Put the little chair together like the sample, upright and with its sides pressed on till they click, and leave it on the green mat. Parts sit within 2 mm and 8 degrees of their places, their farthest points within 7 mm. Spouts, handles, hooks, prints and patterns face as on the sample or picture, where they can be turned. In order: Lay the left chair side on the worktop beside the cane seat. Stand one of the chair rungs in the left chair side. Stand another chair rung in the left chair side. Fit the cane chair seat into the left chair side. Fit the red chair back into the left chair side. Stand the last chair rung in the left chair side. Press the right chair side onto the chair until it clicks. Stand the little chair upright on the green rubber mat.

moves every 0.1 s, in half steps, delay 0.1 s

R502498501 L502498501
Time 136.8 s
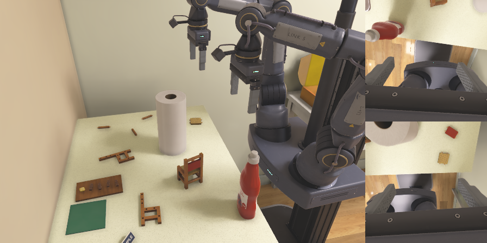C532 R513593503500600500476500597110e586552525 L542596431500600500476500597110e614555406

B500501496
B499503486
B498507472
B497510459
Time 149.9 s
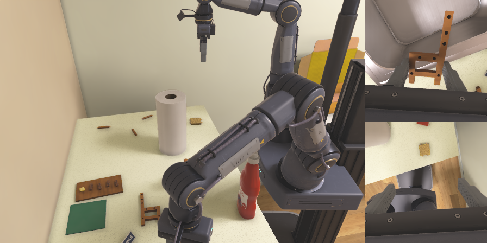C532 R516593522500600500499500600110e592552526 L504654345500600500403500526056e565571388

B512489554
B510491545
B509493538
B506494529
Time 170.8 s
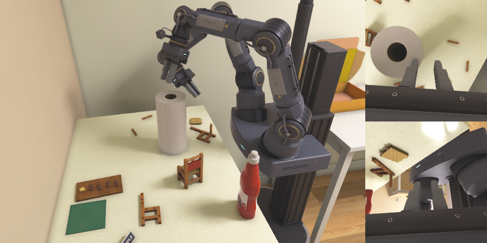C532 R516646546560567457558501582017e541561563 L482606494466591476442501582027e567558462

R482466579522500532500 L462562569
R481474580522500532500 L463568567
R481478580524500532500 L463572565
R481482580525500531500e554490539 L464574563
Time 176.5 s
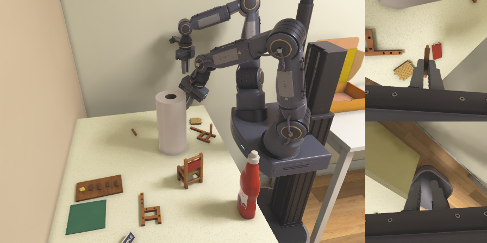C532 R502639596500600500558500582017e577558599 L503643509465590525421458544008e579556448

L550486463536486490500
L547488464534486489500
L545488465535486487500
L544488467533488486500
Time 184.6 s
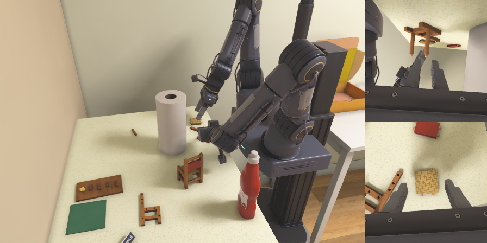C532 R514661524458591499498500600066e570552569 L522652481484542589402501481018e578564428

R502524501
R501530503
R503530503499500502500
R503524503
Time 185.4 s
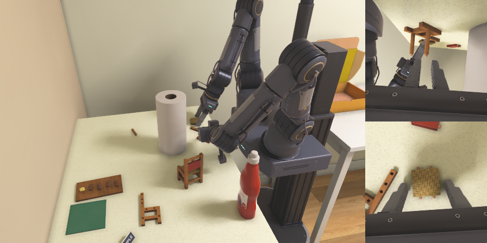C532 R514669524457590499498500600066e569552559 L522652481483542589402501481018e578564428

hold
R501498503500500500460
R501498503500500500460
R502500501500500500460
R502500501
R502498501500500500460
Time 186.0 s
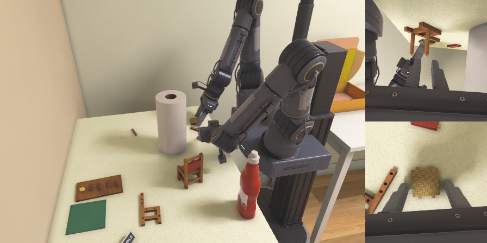C532 R514670524457590499498500600051e569552559 L522652481484542589402501481018e578564428

R501498503500500500460
R501500503500500500490
R502500501500500500490
R502498501500500500490
hold
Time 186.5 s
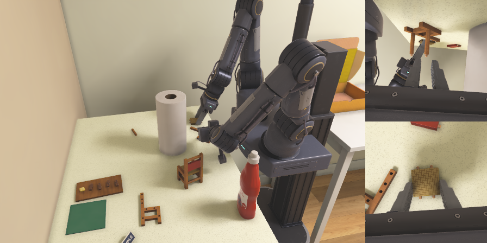C532 R514669524458591499498500600046e569552559 L522652481484542589402501481018e578564428

hold
hold
hold
R502486501 L494492493494500500500
R503472499497502497500 L485486482487500500500
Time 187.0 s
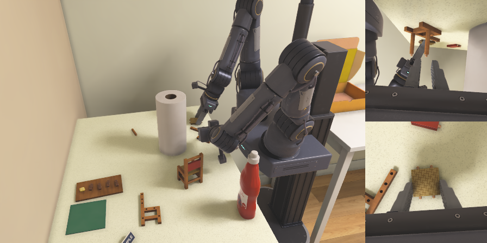C532 R514668524458591499498500600046e569552561 L521651481484543589402501482018e578564429

R502466494493504491500 L476478468477500498500
R502466490487506483500 L465472455470500495500
R504472484483508477500 L459474444465500496500
R504480478481508472500 L457482437463500495500
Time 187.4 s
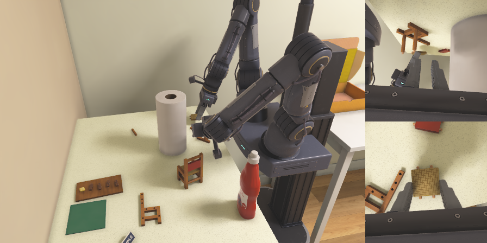C532 R515661522469595493503509600046e567552572 L514646471485561578402499482018e583561433

R505486476479508469500 L457488431462500494500
R504488478479510469500 L459494427462500494500
R506490479482510468500 L460498423463500495500
R506490477482510468500 L461502420462500494500
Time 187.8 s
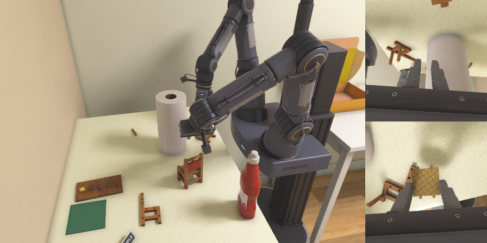C532 R515659517488598482513520597046e563553575 L505645457488579560402499482018e581560434

R505492476483510466500 L460506417462500494500
R506492479485510467500 L461506415462502493500
R506492479485510465500 L460508411462502493500
R506492479487508465500 L464508412463500495500
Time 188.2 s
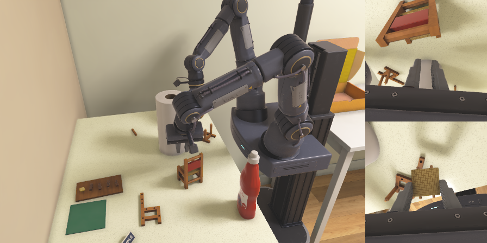C532 R516657512511595470526526593046e556555573 L496646438493593535401499483018e573563435

R506492479487508465500 L465510410463500495500
R506490479488510464500 L464512408462502494500
R503490480490508464500 L462516407462502494500
R505492481490508462500 L462518405460500494500e444534501
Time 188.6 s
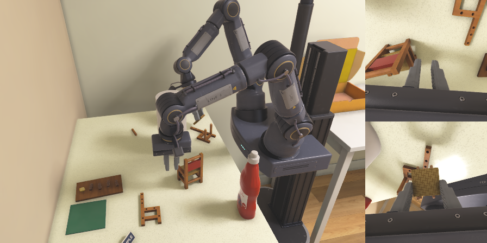C532 R517655507536584459541525588046e545559569 L487649415498600505401499484018e559568436

R505492481492506463500 L462526405460500494500
R505492481492506463500 L464532408462502494500
R503494480492506463500 L466536413464502493500
R503496480493506461500 L468538418466502494500
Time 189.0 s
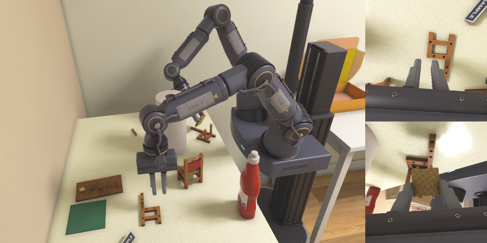C532 R517654502553571454550518585046e537563566 L479655397503598480401500485018e550575437

R503496480495504462500 L476534438474500497500
R504498482496502464500 L487524461484500498500
R504504484497502467500 L495510483492500499500
R503512486498502471500 L500502496
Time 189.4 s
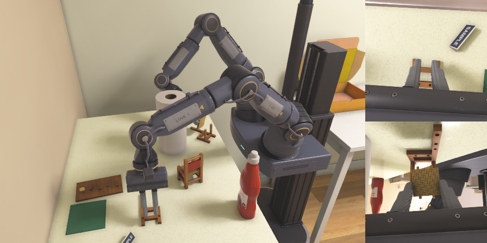C532 R517654498571550450556505583046e524573561 L475661385506593463401501485018e540584437

R501518492499502480500
R503518497498500489500
R503510499
hold
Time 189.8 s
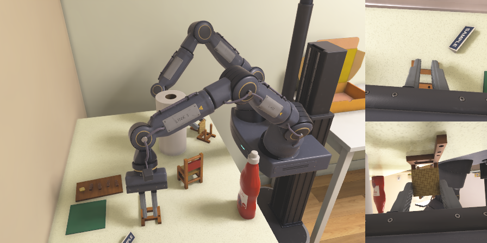C532 R518657496575541449556500583046e519578559 L474661385506593463401501485018e540584437

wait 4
L503498503
hold
hold
hold
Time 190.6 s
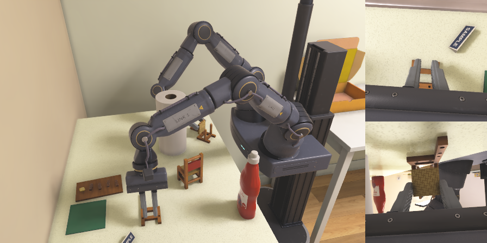C532 R517657496575542449556500583046e519578559 L475661385506593463401501485018e540584437

R502502501501500503500
R502506501
R502508501
R502510501500502500500
R502510501
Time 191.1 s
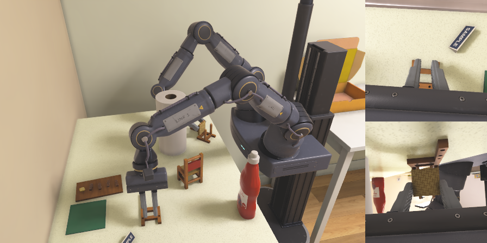C532 R518659496575543449556500583046e519578559 L475661385506593463401501485018e540584437

R501510503
R501514503501500503500
R501518503
R501520503503500503500
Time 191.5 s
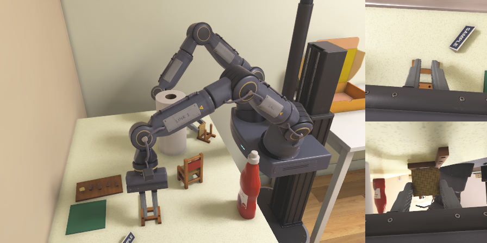C532 R517661496574542448557500582046e518579558 L475661385506593463401501485018e540584437

R501522503504500506500
R503524503
hold
hold
hold
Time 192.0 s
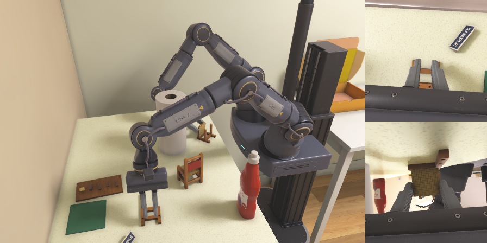C532 R517661496575542448557500582046e517580558 L475661385506593463401500485018e540584437

R504512501502500505510
R504502501501500503500
R504500501e505496491
hold
R504498501
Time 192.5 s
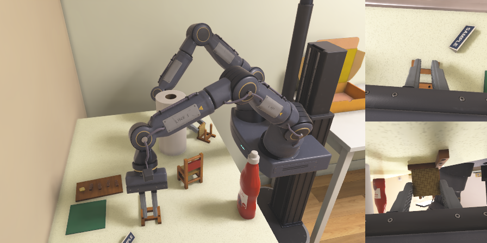C532 R517661496575542448557500582056e518579558 L474662385506593463401501485018e540584437

hold
hold
hold
R496486505
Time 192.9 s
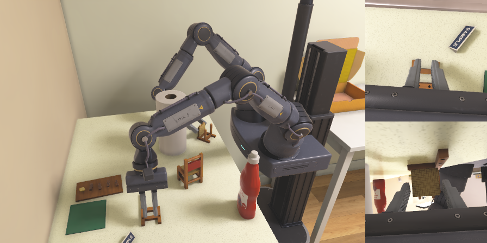C532 R518661496574543449557500582056e519579558 L475661385506593463401501485018e540584437

R490472509
R481460517502504501500
R477454521504510501500
R474458525507520505500
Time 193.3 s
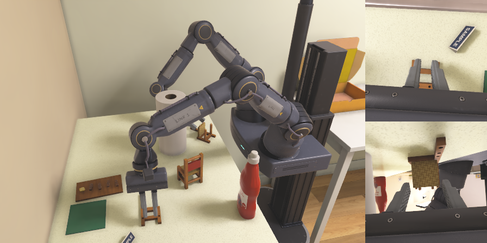C532 R515656498574543448558500582056e520577560 L475661385506593463401501485018e540584437

R473470526509528505500
R474482529511532506500
R475490527511534506500
R473494526509536505500
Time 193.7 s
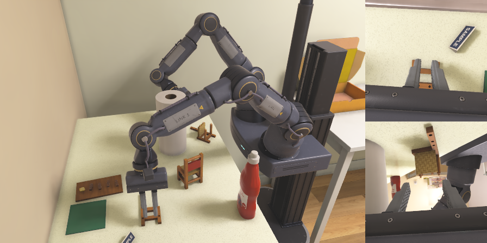C532 R508649504559551437575497567056e530568568 L475661385506593463401501485018e540584437

R473498528509536505500
R474502529507538505500
R474504529507538505500
R473504528505538504500
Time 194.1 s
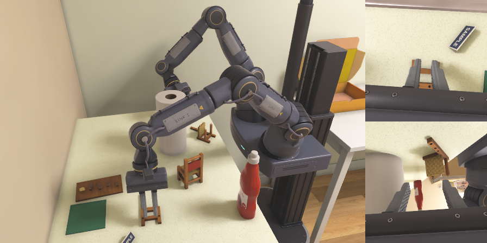C532 R502649510537556426590497543056e537564575 L475661385506593463401501485018e540584437

R473504528505538504500
R474506531503538503500
R474508531501536503500
R472510530501536503500
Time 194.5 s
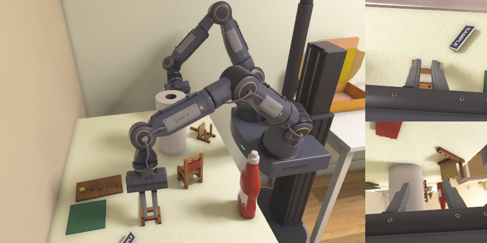C532 R496650516514559420599498515056e543561580 L475661385506593463401501485018e540584437

R472514530499538502500
R474518531497538503500
R474520531497538503500
R474526529497534503500
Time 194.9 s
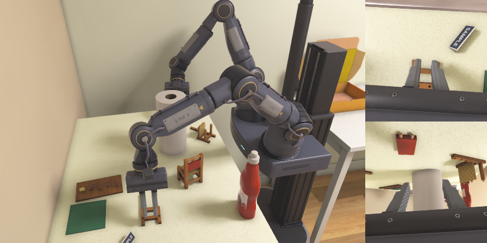C532 R489654523489558419599499487056e546560583 L475661385506593463401501485018e540584437

R479528522497528503500
R487526517497520501500
R496520511498512499500
R499510504
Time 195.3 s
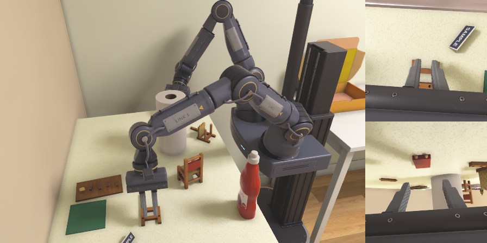C532 R485659527475556421595500469056e544562585 L475661385506593463401501485018e540584437

hold
R502500501
hold
R502500501500500500492
R502510501
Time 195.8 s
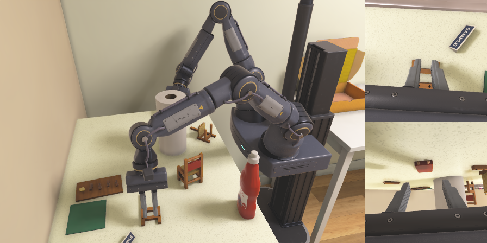C532 R485661527473556422595500467056e543562585 L475661385506593463401501485018e540584437

R503520499499498502500
R501528498
R500530500
R502524501
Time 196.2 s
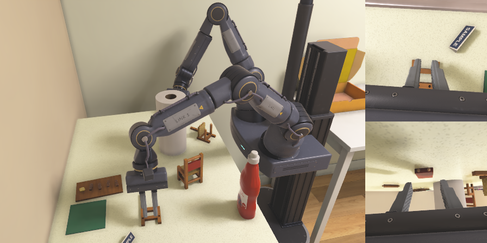C532 R485665527473556421595500468048e539564584 L475661385506593463401501485018e540584437

R502514501
hold
R502500501
hold
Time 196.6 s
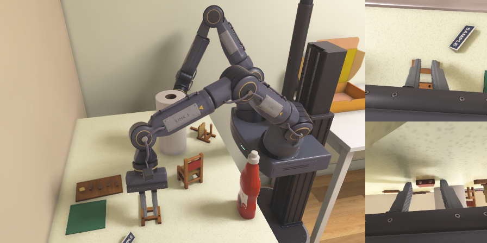C532 R485668527473556421595500468048e535566584 L475661385506593463401501485018e540584437

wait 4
R504498500
hold
hold
hold
R500500500500500500460
R500500500500500500460
R502498501500500500460
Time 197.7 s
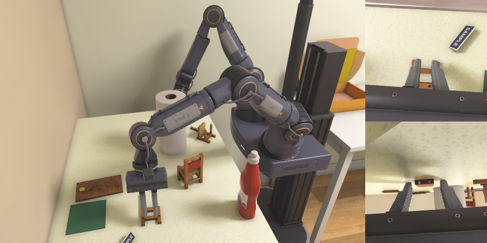C532 R485668527473556421595500468048e535566584 L475661385506593463401501485018e540584437

hold
hold
R502500501500500500465
hold
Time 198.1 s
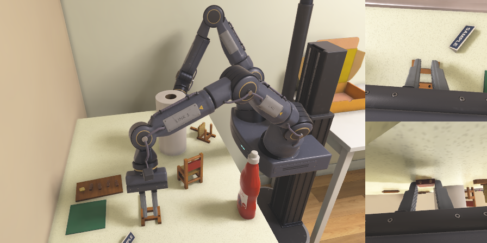C532 R485668527474556421595500468029e535566584 L475661385506593463401501485018e540584437

hold
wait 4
R502488501501500503500
R502476501503498503500
R505466498505494508500
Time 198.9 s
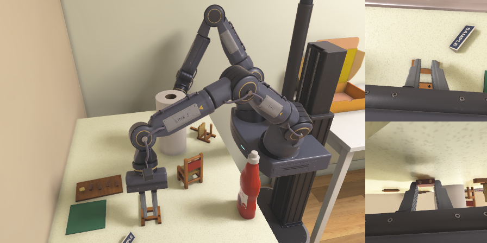C532 R485666527473556422595502469028e538565584 L474661385506593463401501485018e540584437

R508462495507490515500
R514468492509486521500
R515478493514482526500
R514484490516480527500
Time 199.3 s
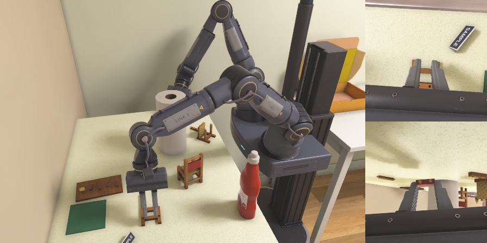C532 R487660526473558423596515477028e544562585 L475661385506593463401501485018e540584437

R514486490516478527500
R514486490516478527500
R516486491515478529500
R516488491515478529500
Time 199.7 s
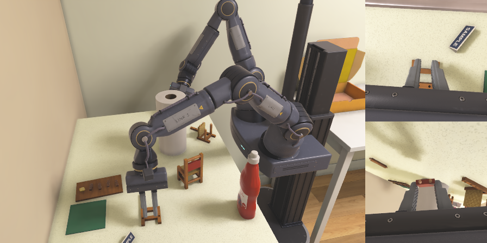C532 R490657523472561426592539498028e551559586 L475661385506593463401501485018e540584437

R515490493516478527500
R516490491516478525500
R516492491516478527500
R515492493516478527500
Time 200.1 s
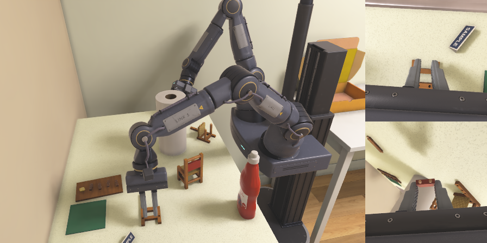C532 R493655522472564428582554516028e554558586 L475661385506593463401501485018e540584437

R514492490516478525500
R514492490516476525500
R516494491516476525500
R516494491516476525500
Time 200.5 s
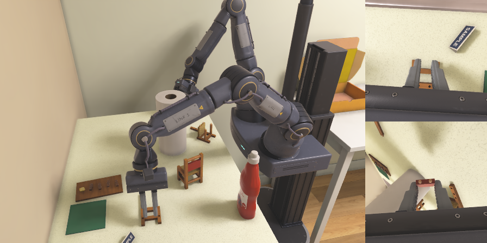C532 R495654520471567431566566537028e558557587 L475661385506593463401501485018e540584437

R515494493516476525500
R514496492514476524500
R514496490517476523500
R516496491517476523500
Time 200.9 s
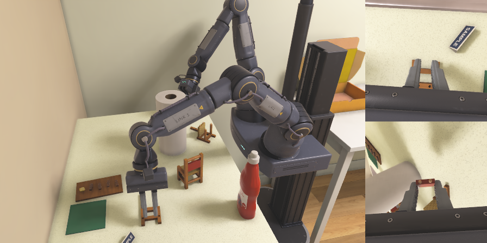C532 R498653518471569434544571555028e560556588 L475661385506593463401501485018e540584437

R516494491517476523500
R515494493517474523500
R515494493517474523500
R516496491515474523500
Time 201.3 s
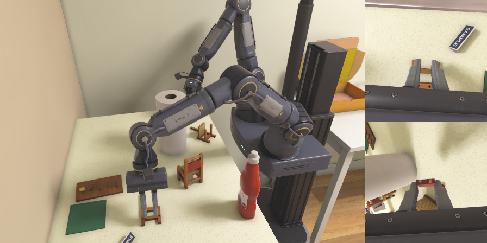C532 R502652515470573439516567572028e564556588 L475661385506593463401501485018e540584437

R514496490515474523500
R514496492517474523500
R515496493518474521500
R516496491516474521500
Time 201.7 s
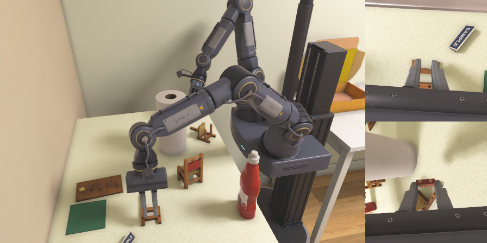C532 R505651513469575442490558581028e565555588 L475661385506593463401501485018e540584437

R516498491516474521500
R515498493518472521500
R515498493518472520500
R516500491517474519500
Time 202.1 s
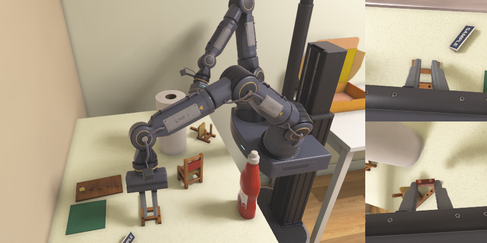C532 R508651511469578445465544582028e567555587 L475661385506593463401501485018e540584437

R516500491517472519500
R515502493517472519500
R514502492517472519500
R516504491517472519500
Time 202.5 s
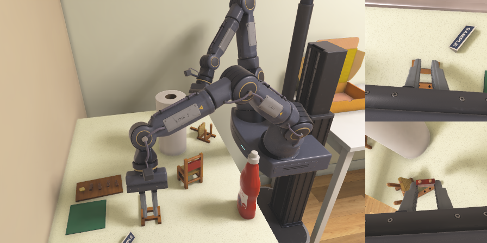C532 R510652510469580448445530578028e567554586 L475661385506593463401501485018e540584437

R516504491517472519500
R515504493517472519500
R515506493517470519500
R515514493516474514500
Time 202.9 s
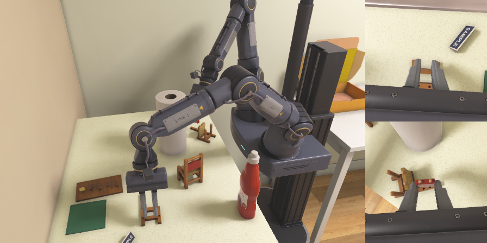C532 R513653507468581451426511566028e568554584 L475661385506593463401501485018e540584437

R513520494513480511500e496494471
R508520496508488507500
R504516500502494505500
R501508503
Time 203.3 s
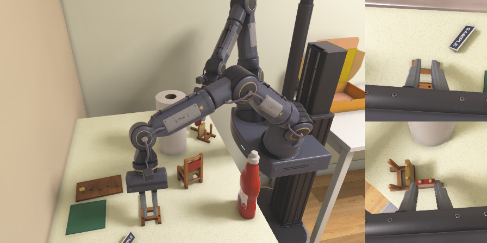C532 R515657506468583454417500556028e566553578 L475661385506593463401501485018e540584437

R501502503500500500500
hold
hold
R502502501
R501506503
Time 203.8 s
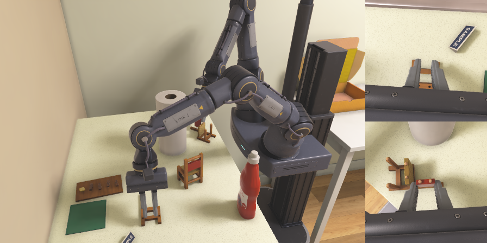C532 R515658506468583454417500556028e566553577 L475661385506593463401501485018e540584437

R501508503
R502510501
R502510501
R502510501
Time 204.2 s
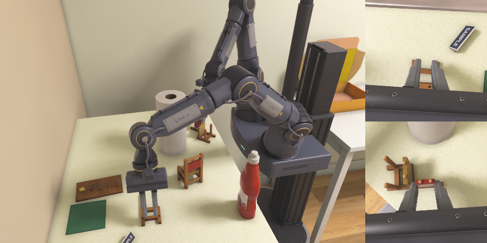C532 R515660506468583454417500556028e564553576 L475661385506593463401501485018e540584437

R504512501
R503518503503500499500
R503524503506500496500
R503526503
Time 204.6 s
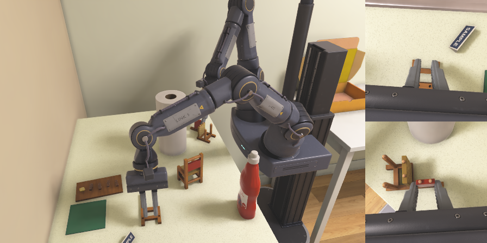C532 R515661506468582453417500556028e563553575 L475661385506593463401500485018e540584437

hold
hold
hold
R503526503508500496500
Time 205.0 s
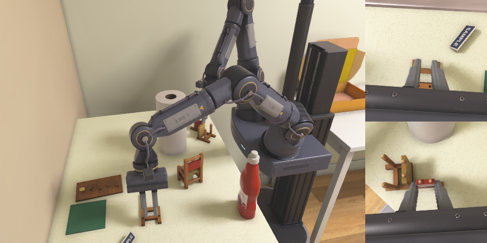C532 R515661506468582453417500556028e563553575 L475662385506593463401501485018e539584437

R505528504
R505530504
R505530504508500495500
hold
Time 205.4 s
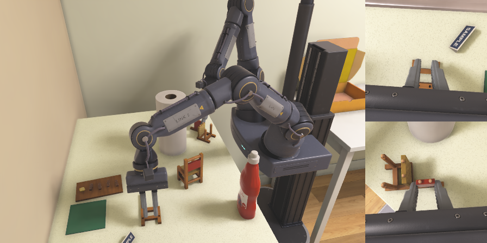C532 R514662506468582453417500556028e563553574 L475661385506593463401500485018e540584437

R505532504
hold
hold
R505516504505500498510
R504502501502500501507
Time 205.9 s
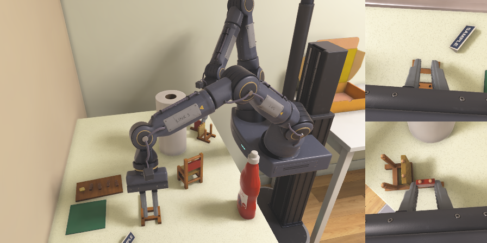C532 R514662506468583454417500556028e563553574 L475661385506593463401500485018e540584437

R504500501
R504500501501500498500
hold
hold
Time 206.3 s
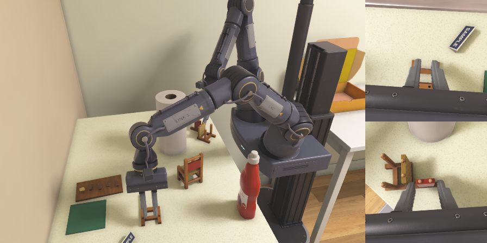C532 R515662506468583454417500556035e563553575 L475661385506593463401501485018e540584437

hold
hold
R504486506
R505470508
R501454509502498501500
